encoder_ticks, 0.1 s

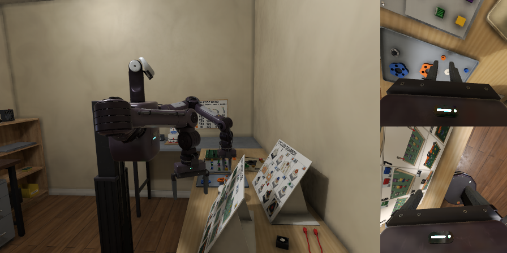R joints 137 71 -133 136 -82 11 -143, 334 -280 164, 0 0 -100, -92 -40 0, 110. L joints 107 49 -127 95 -65 9 58, 499 300 62, 0 0 -100, 97 25 0, 27. Torso joints 691. Base. Camera 430 -1085 545, -11 98 -15, 99 11 -3
3610,2860,535,3600,1117,2176,417,110,3267,2609,599,3124,1311,2149,2713,27,691,0,0,2048

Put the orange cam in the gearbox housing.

3611,2859,536,3600,1116,2177,418,110,3220,2616,635,3110,1307,2124,2698,27,691,0,0,2048
